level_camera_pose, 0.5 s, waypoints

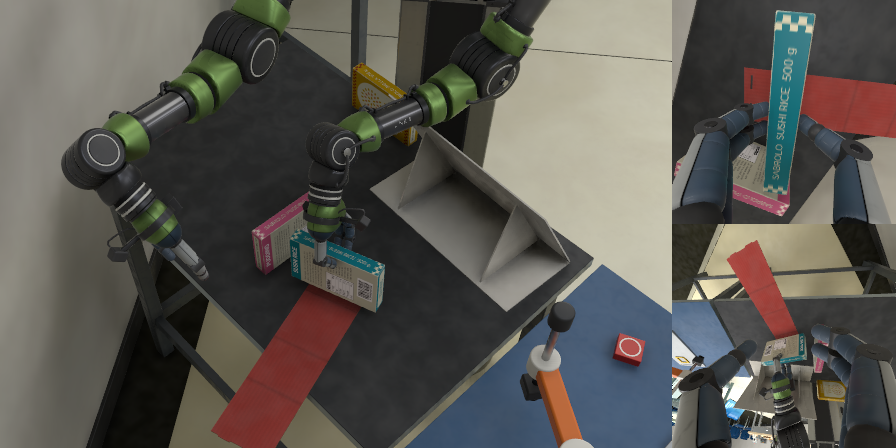R -243 1106 804, 28 96 7, -68 15 72, 60, tips 0 -39 145, 12 38 146, -12 38 147. L -1 1295 957, 17 98 -2, -46 6 -89, 26, tips 0 21 145, 12 -22 146, -12 -22 146. Base. Camera 1439, 0 78 62, 100 0 0
R439777451528596507432515572060t500500500i500500500m500500500 L500824489517598498454506411026t500500500i500500500m500500500 B500500500

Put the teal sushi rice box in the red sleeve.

R439776451528596507432515572060 L499828489518598499455508411010t500480492i500516494m500515495
